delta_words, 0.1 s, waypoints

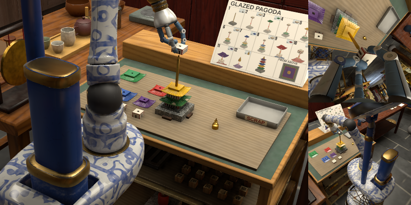R 108 684 1616, 39 89 -23, 77 -46 -44, 33, tips 0 10 120, 29 14 149, -28 13 150. Base. Camera 1777, 2 50 87, 100 -4 0

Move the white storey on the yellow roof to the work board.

R left 89 up 2 away 13 tipaway 0 close 14t500500500i489499498m510498497 B500500500
